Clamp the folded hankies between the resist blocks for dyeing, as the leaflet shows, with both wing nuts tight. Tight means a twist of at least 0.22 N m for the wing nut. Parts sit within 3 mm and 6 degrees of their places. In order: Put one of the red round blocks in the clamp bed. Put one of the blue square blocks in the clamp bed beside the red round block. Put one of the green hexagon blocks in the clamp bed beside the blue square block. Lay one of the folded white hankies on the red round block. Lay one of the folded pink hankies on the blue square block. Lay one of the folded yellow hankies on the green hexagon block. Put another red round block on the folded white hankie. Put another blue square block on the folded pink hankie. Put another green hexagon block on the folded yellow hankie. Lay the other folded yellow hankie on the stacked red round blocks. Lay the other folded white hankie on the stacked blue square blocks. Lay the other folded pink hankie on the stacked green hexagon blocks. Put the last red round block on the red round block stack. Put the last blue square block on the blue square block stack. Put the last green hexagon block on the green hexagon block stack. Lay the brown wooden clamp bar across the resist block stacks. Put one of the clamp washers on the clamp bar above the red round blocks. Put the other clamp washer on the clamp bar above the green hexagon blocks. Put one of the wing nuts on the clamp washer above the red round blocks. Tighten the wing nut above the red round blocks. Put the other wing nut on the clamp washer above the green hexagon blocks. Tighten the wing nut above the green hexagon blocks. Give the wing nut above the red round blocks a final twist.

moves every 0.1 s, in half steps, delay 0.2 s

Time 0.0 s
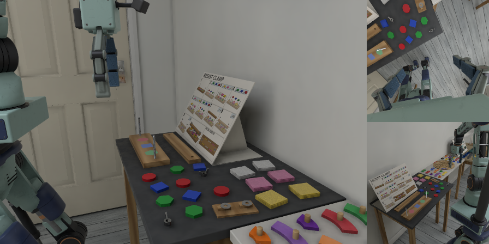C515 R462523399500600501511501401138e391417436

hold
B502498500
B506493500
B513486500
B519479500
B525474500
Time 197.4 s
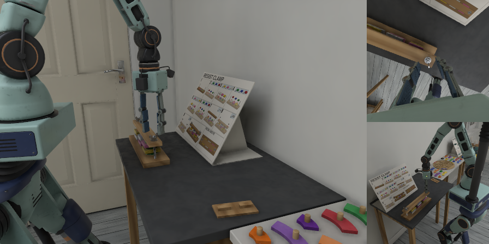C515 R474565471500600500585500447051e432422444

R500518500
R500512500
hold
hold
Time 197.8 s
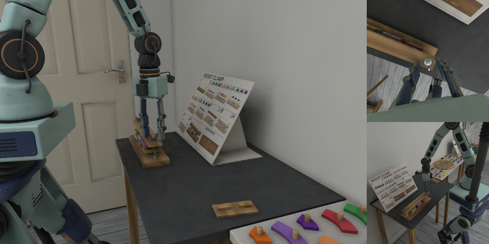C515 R473569471500600500584500446051e435424447

R500500500500500500460
R500500500500500500460
R500500500500500500460
R500500500500500500461
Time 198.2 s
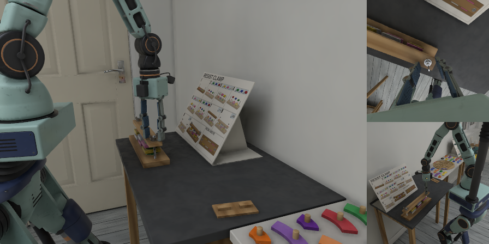C515 R474570471500600500584500446045e435424447

hold
hold
R500500500500506500500
R500500500500544500500
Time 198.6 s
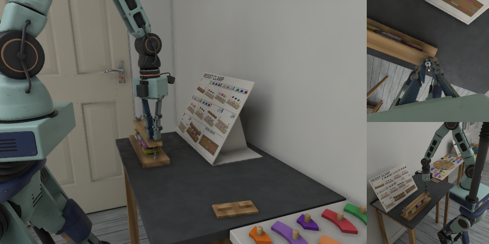C515 R474570471500600500584500446016e435424447

R500500500500586500500
R498500501500604500500e479502528
R498500501500606500500
R498500501500608500500
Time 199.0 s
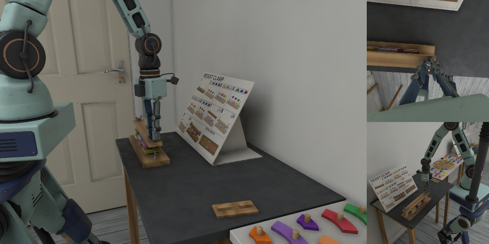C515 R474570471500600500554500416016e434424449

R498500501500606500500
R498500501500606500500
R498500501502608499500
R501500502502608499500
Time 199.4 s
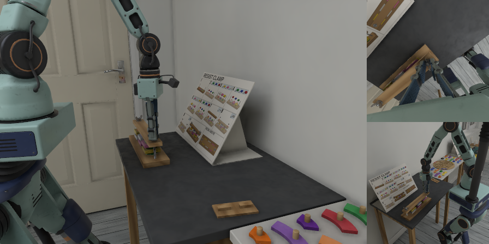C515 R474570471500600500478500403017e430425455

R500500500500606500500e476510535
R500500500500608500500
R498500501500602500500
R498500501500564500500
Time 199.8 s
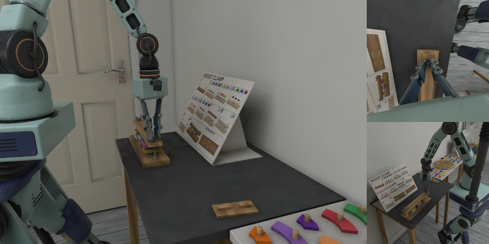C515 R474570471500600500414500449016e425427461

hold
hold
hold
hold
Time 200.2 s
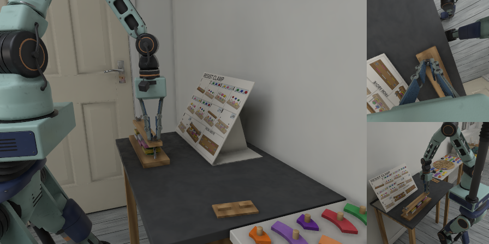C515 R474570471500600500401500485016e422428465

R498500501500532500500
R498500501500558500500
R498500501500544500500
hold
hold
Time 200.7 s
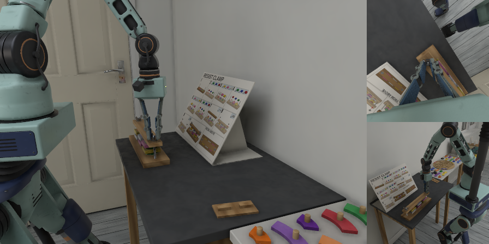C515 R474570471501600500400501510016e421429467

hold
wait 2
R498500501501500502534
hold
R500500500500500500500
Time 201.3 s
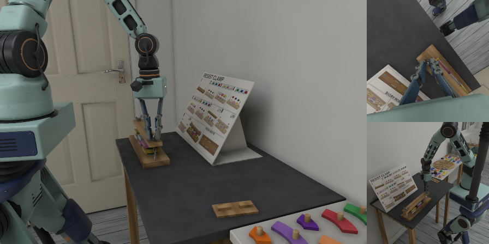C515 R474570471501600500401501513016e421429468

hold
hold
hold
hold
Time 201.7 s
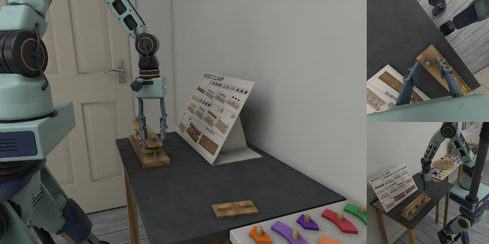C515 R474570471500600500401500513050e421429467

R500492500
R499482498
R494474512500484500500
R487474532500458500500
R484480549498438501500
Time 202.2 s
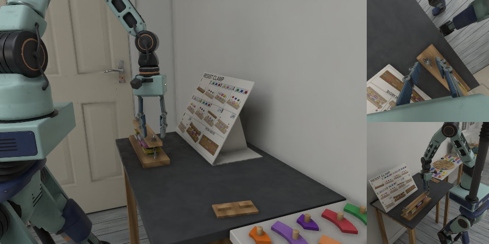C515 R474567471500600500401500512050e420428466

R482486556498432501500
R479492558500432500500
R479494558500432500500
R481496559500430500500
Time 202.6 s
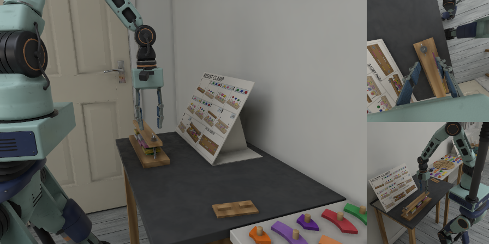C515 R470563482500600500406500467050e416426464

R481496559500430500500e493504508
R480496557501432502500
R477496559501432502500
R480496560500432500500
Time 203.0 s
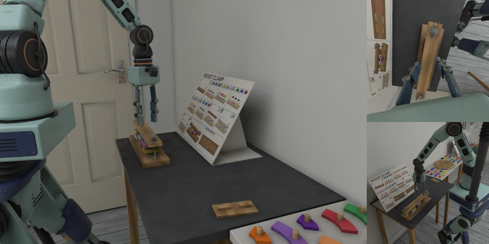C515 R465562495500600499435500424050e415427465

R479496558500432500500
R479496558501430502500
R481496559501432502500
R481496559502432499500
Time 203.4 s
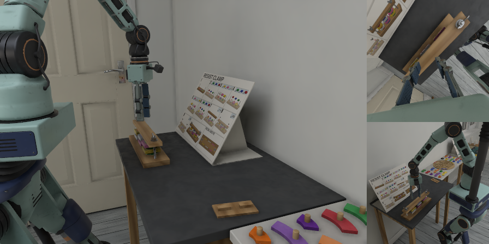C515 R460561508500600499482499402050e415428467

R480496560502432499500
R479496558501432502500
R480500557501432502500
R481504559500430500500e505518524
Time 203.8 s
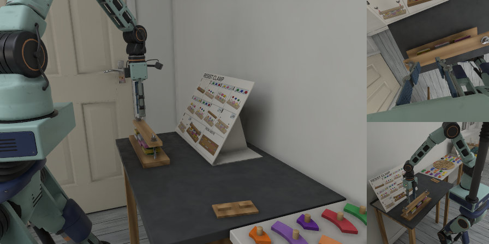C515 R456561521500600500534499406050e416430469

R480510557500430500500e505522526
R483516545500442500500
R492522523501458502500
R497518510503474500500
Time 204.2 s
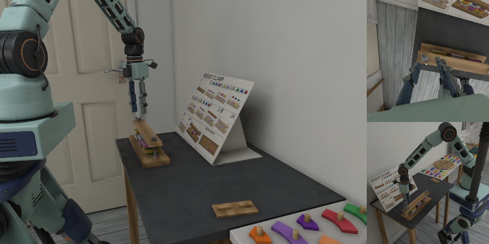C515 R451562533500600499576500435050e418434474

hold
hold
R499500498500500500500
hold
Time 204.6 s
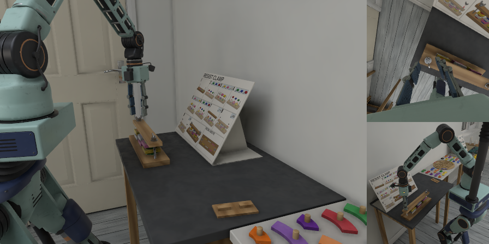C515 R451565535500600500585500448050e420436477

R500508500
R501518502
R501524502
R501524502
R500516500
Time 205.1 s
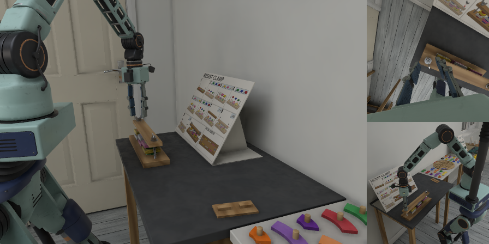C515 R451567535500600500585500448050e420437477

R500508500
hold
R500500500500500500460
R500500500500500500460
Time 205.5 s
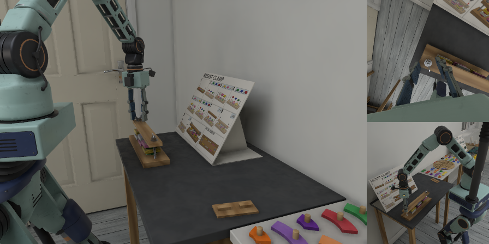C515 R451570535500600500585500448050e421439479

R500500500500500500460
R500500500500500500460
R500500500500500500468
hold
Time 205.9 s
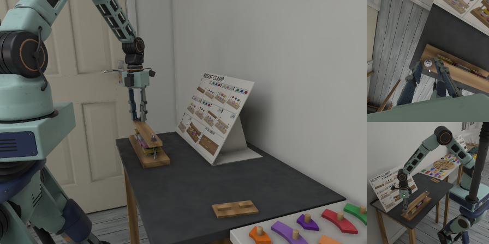C515 R451570535500600500585500448032e421439479

hold
R500500500500524500500
R500500500500562500500
R498500501500584500500
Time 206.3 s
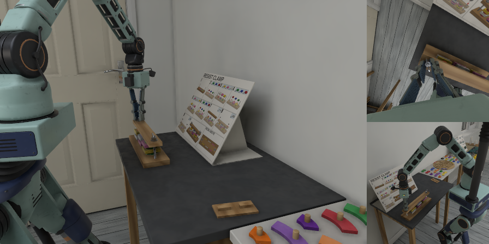C515 R451570535500600500585500448016e421439479

R498500501500590500500
R498500501500566500500
R498500501500530500500
hold
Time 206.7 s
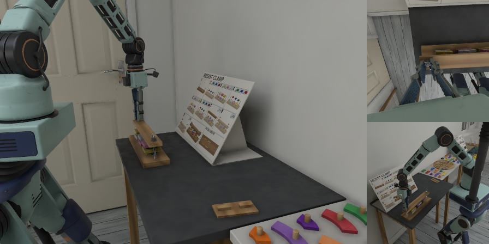C515 R451570535500600500545500411016e417440481

hold
hold
hold
R498500501500526500500
R498500501500552500500
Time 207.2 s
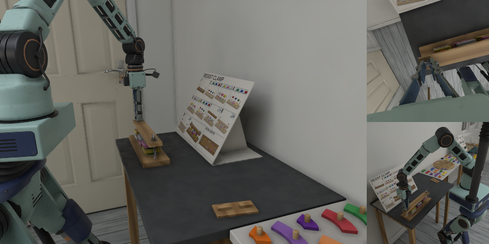C515 R451570535500600499533500406016e415440482

R498500501500564500500
R498500501500560500500e476506511
R498500501500538500500
hold
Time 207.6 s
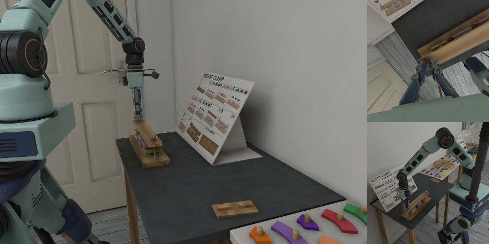C515 R451571535500600499503499400016e413441483

hold
hold
hold
R498500501501528502500
R498500501500556500500
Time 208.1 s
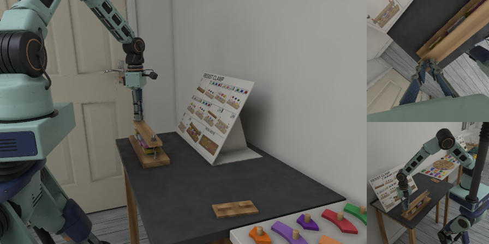C515 R451571535500600499486499401016e410441484

R498500501500566500500
R498500501502560499500
R498500501502538499500
R498500501500516500500
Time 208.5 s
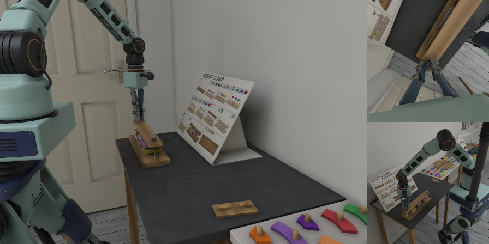C515 R451571535499600499456499410016e408442485

hold
hold
hold
hold
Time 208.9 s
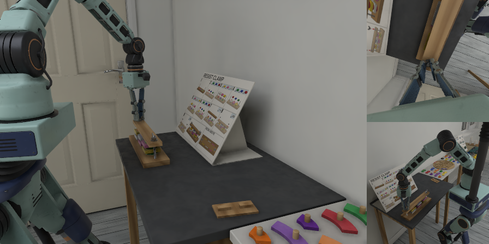C515 R451571535500600499441499419016e406443486

R498500501500530500500
R498500501500554500500
R498500501500540500500
R498500501500516500500
hold
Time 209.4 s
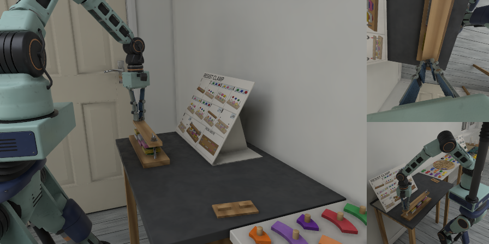C515 R451571535500600499427499432016e405444486

hold
hold
hold
R498500501501500502534
hold
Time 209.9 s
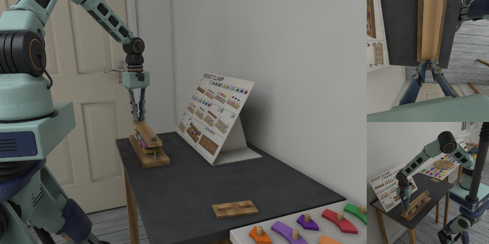C515 R451571535500600499422499437016e404444487

hold
hold
hold
hold
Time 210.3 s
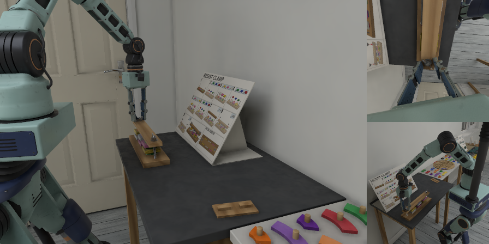C515 R451571535499600500422499437042e404444487

R500496500
R500486500
R499470498
R499446496
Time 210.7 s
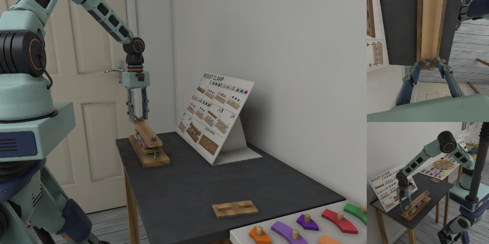C515 R451570535499600500422499437050e404444486

R495430486e478464464
R485422466
R477424452
R478434447
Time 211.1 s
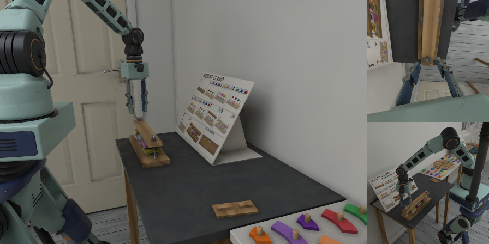C515 R450560534499600500422499437050e402438481

R481452454
R487468470
R491482482
R497494492
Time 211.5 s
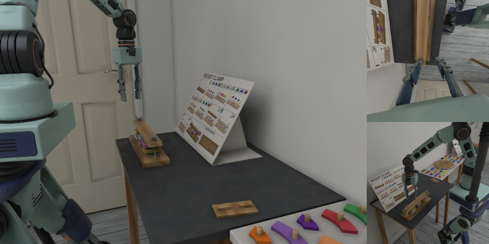C515 R446545523500600501422500437050e398427467

hold
hold
hold
hold
